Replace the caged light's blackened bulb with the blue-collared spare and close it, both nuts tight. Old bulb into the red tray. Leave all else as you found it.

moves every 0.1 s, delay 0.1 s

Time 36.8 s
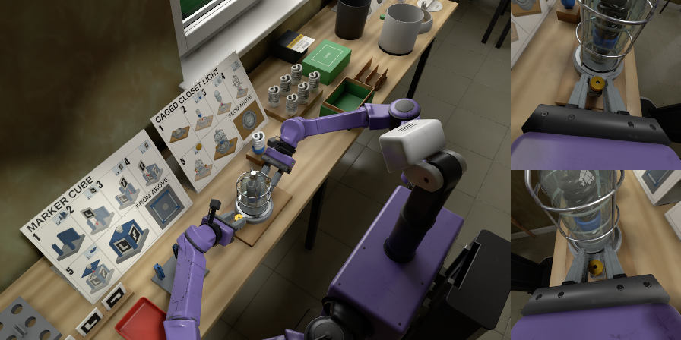C551 R503772454452554431418500557031e612725489 L485771428549554569582500442031e463730308

R513501515 L513500512
R512501504 L512500503
R506500494 L506500492
R499499484 L498500484
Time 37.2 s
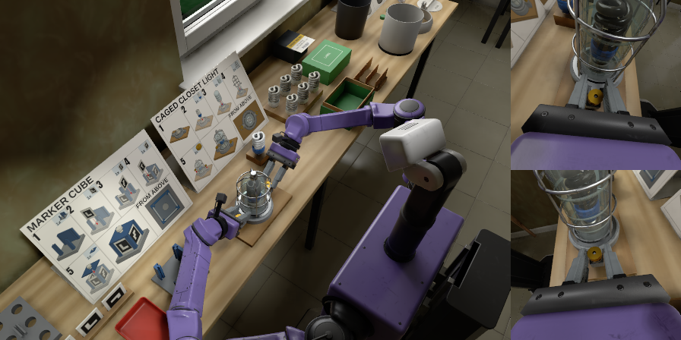C551 R507772458452554431418500558031e616725489 L489771432548555569582500443031e463730310

R492499481 L491500480
R488499479 L488501480
R487499486 L488500486
R487499495 L488500496
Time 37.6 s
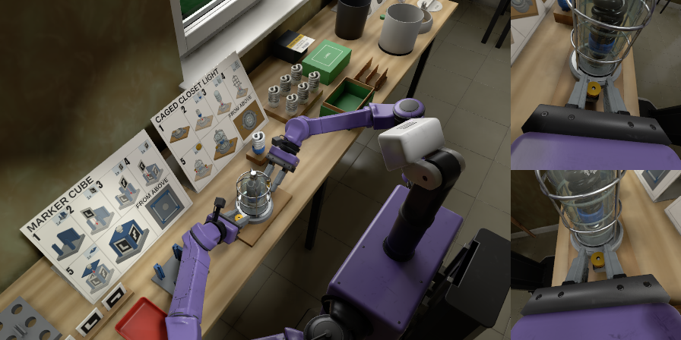C551 R505772453451554432418500558031e613725489 L486771427548554569582500443032e464730305

R494500507 L495500507
R502500515 L502500515
R509500520 L509500520
R512500522 L512500520
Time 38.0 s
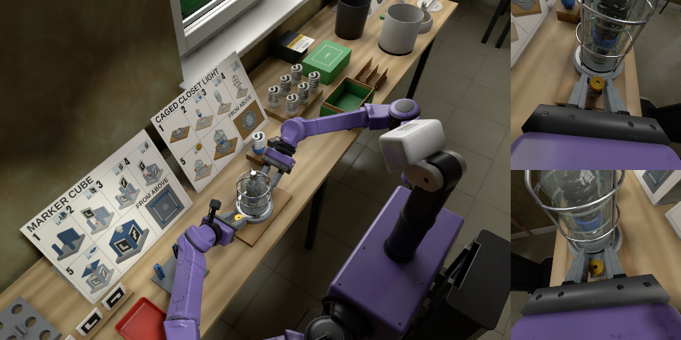C551 R503772454452554431418500557031e612725489 L485771428548554569582500442031e463730308

R513500514 L513500512
R512500505 L512500503
R506501493 L506500492
R499500484 L499500484
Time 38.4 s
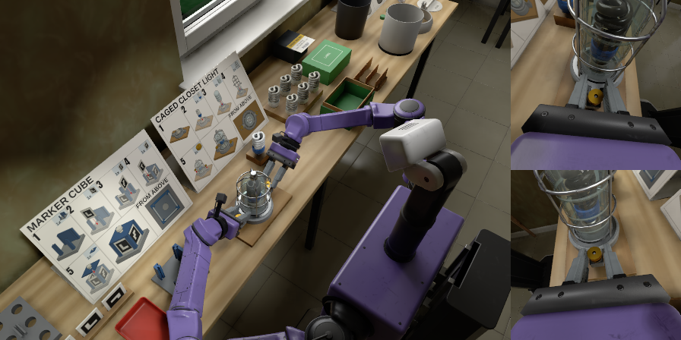C551 R507772458452554431418500558031e616725489 L488772432548554569582500443031e463730310

R492500480 L492500480
R488500479 L489500480
R491499483 L492500483
hold
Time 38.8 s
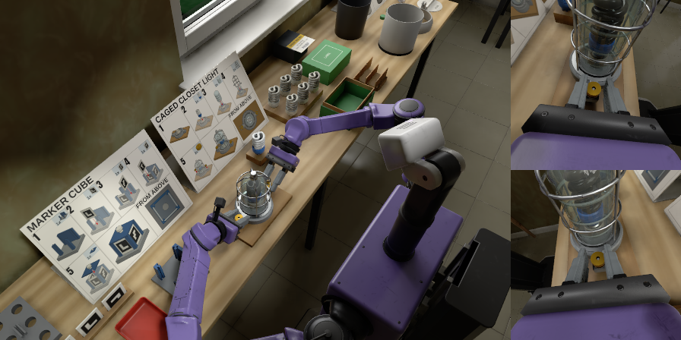C551 R504772453451554432418500558031e613725489 L485771426548554569582500443032e464730305

R499499494
hold
hold
hold
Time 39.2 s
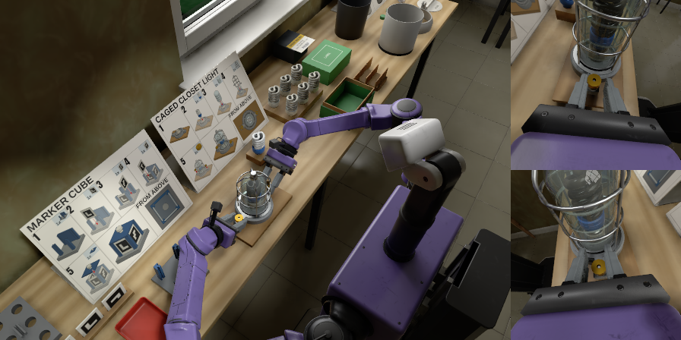C551 R504772452451554432418499558031e613725489 L485772425548554569582500443031e464730304

hold
R497500500 L498499502
R494500504 L495499506
R496500510 L497500512
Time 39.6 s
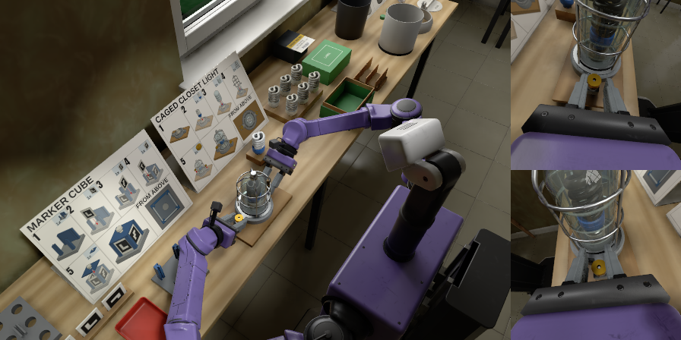C551 R503772452451554431418500558031e612725489 L485771425548554569582500443031e464730305

R502501516 L502500516
R509501520 L509500519
R513501521 L512500519
R514501515 L513500513
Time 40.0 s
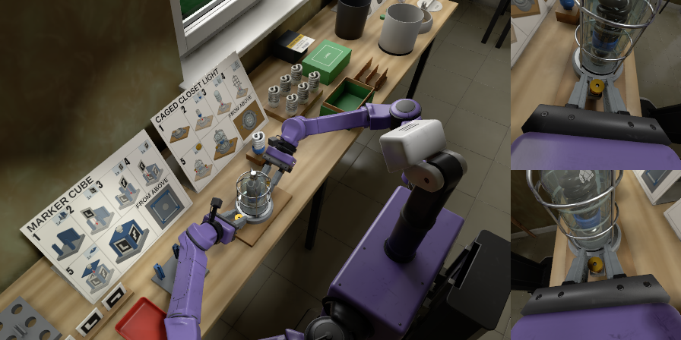C551 R504772455452554431418500557031e613725489 L486771429548554569582500442031e463730310

R512500505 L512501503
R506500493 L506500492
R498499484 L499500484
R491500481 L491500480
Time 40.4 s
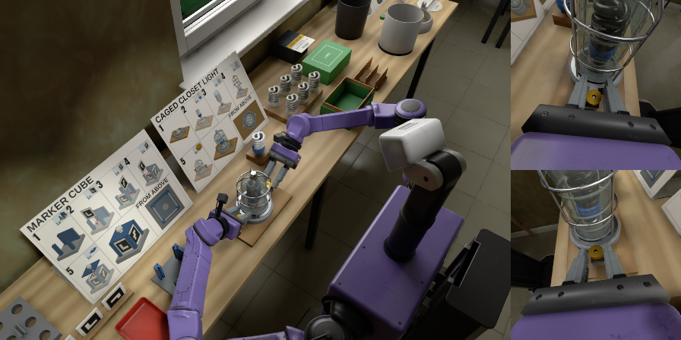C551 R507772457451554431418500558031e616725489 L489771431548554569582500443032e463730309

R488500479 L489500479
R487499486 L487500487
R487499496 L489500496
R494499507 L494500507
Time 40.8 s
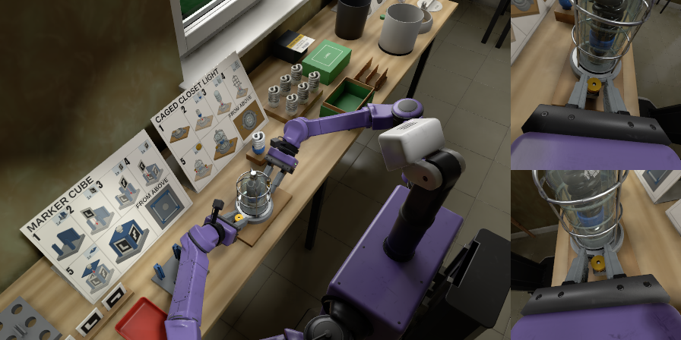C551 R504772452451554432418500558031e612725489 L485771426548554569582500443031e464730305

R502500515 L502500515
R509501520 L509500519
R512501521 L513500519
R513501514 L513500513
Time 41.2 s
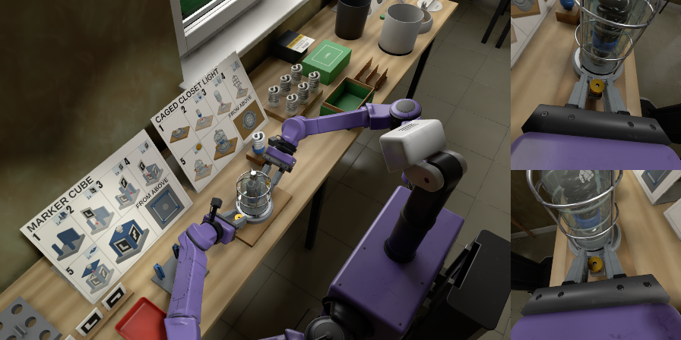C551 R504772455452554431418500557031e613725489 L486771429548554569582500442031e463730310

R512500505 L512500503
R506500493 L506500492
R498499485 L499500485
R491500481 L492500480
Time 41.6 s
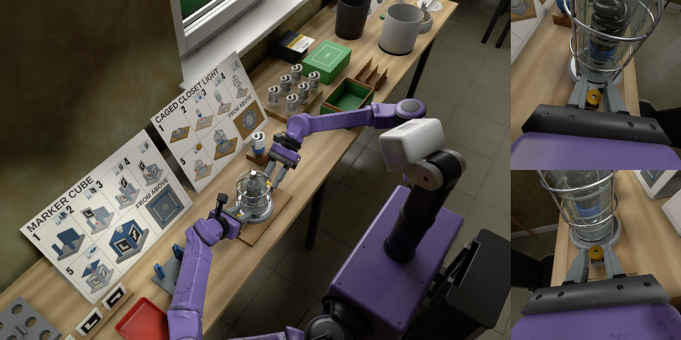C551 R507772457451554431418500558031e616725489 L489771431548554569582500443032e463730309

R488500480 L489501479
R487500486 L487500487
R488499497 L489500497
R494499507 L494500508e498497510
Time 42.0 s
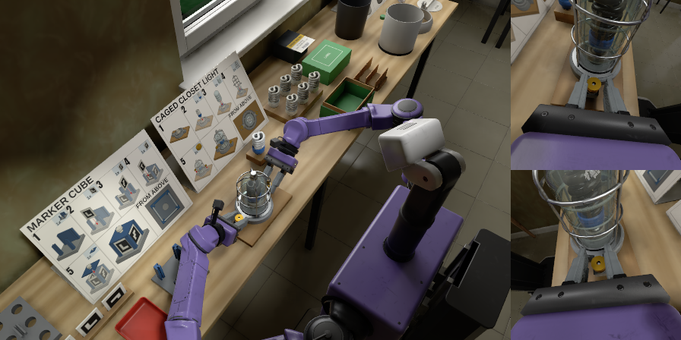C551 R504772452452554432418500558031e612725489 L485771426548554569582500443031e464730305

R502500515 L502500515
R508500520 L509500519
R512501520 L513500519
R513501513 L513500512
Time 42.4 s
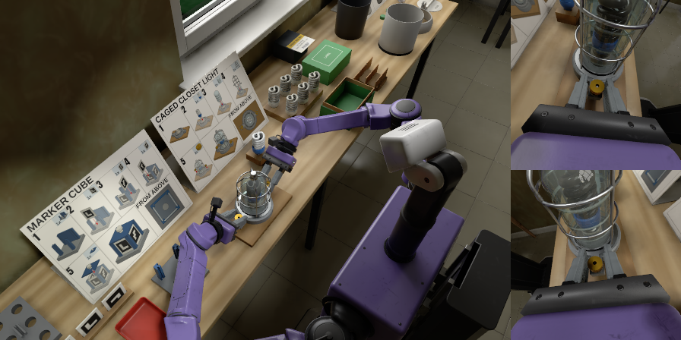C551 R505772457452554431418500557031e613725489 L486771430549554568582500442031e463729310

R512501503 L511500502
R506500493 L505501492
R498500485 L498500484
R491499481 L492500480
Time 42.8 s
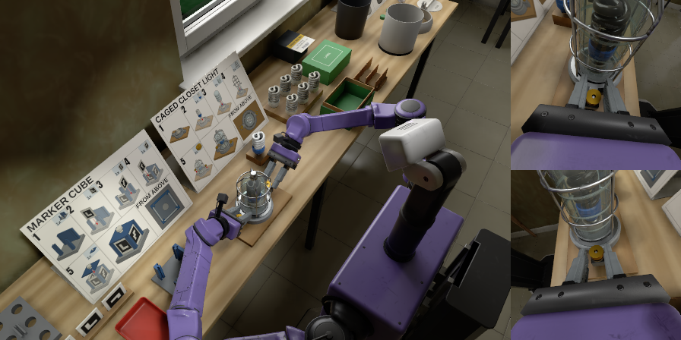C551 R507772457452554431418500558031e616725489 L488771431548554569582500443031e463729309

R488500481 L489500481
R487500487 L488500488
R488499497 L488500497
R494499508 L495500508
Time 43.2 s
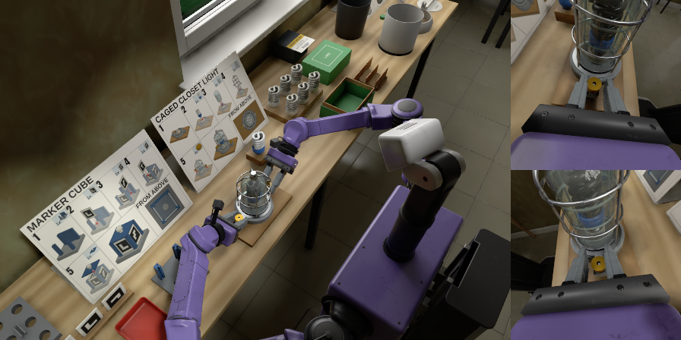C551 R503772452452554431418500558031e612725489 L485771426548554569582500443031e463729305

R502499515 L502500514
R508498515 L506498509
R510497510 L506496501
R508497505
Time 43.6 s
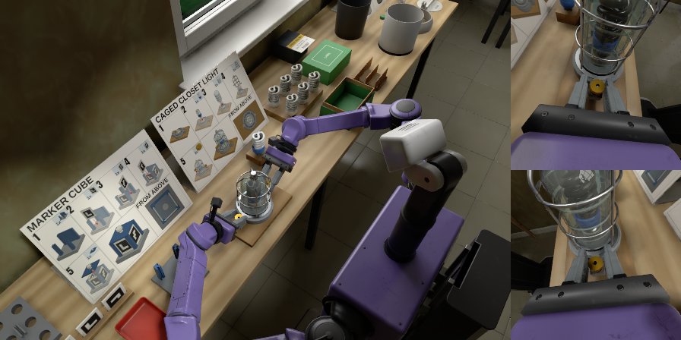C551 R504771456452554431418500558031e613725489 L485771429548555568582500442031e463729308

hold
hold
R501499500500500500469 L500499500500500500469
hold
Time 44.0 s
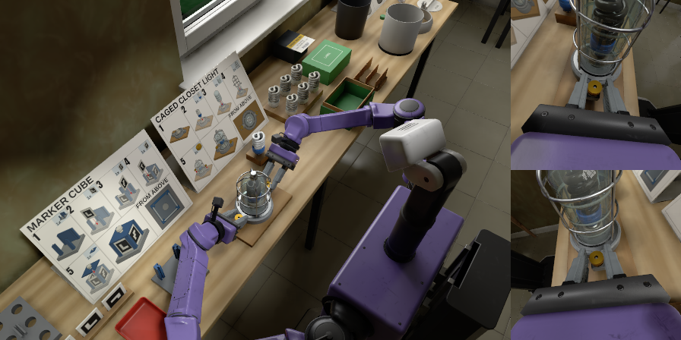C551 R506771456452554431418500558031e615725489 L486770428548554569582500443031e463729307

hold
hold
hold
R500497500 L500497500
R500495500 L500495500
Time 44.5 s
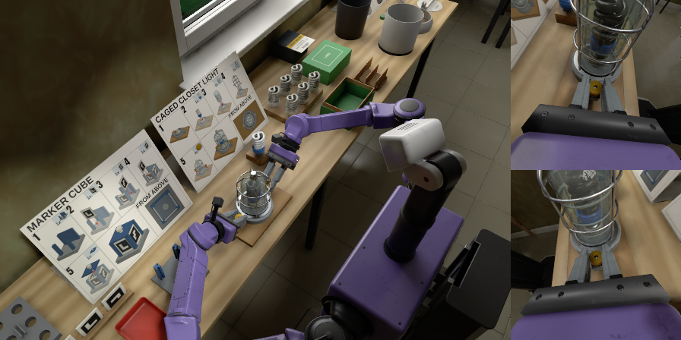C551 R506771456452554431418500558024e615725489 L486770428548554569582500443025e463729307

L500495499
hold
hold
R500499500
